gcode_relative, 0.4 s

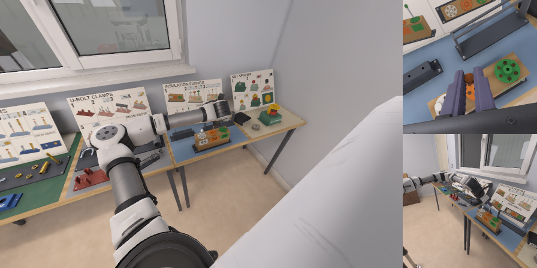R 687 -426 199, 60 -37 -71, -52 -85 0, 12. Base. Camera 239 -46 635, 61 -41 -68, -55 -83 0

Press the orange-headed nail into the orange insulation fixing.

G91 G1 X3.0 Y-0.2 Z-14.3 A0.8 B1.3 C0.0 S0.0
